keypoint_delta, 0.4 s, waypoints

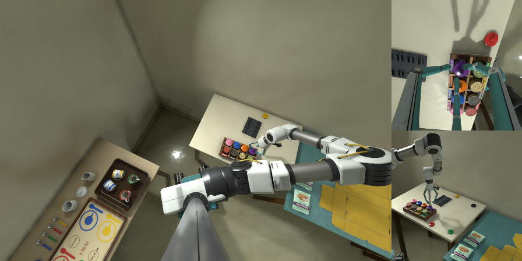R 425 1035 260, 0 100 0, -73 0 -69, 35, tips 0 -24 199, 20 12 199, -22 12 199. Base. Camera 1141, -1 93 36, 100 1 0

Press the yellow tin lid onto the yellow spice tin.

R572512635506499484496500514t500501500i500500500m502499501 B500500500
